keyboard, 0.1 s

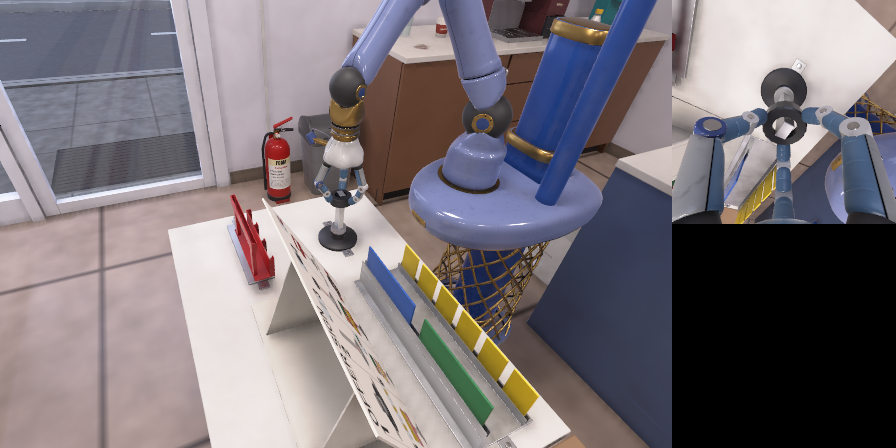R 41 521 764, 1 100 0, 91 -1 41, 45, tips 0 -30 146, 27 16 146, -26 15 146. Base. Camera 658, 3 62 78, 100 -5 0

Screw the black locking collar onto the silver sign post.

> f12 x15
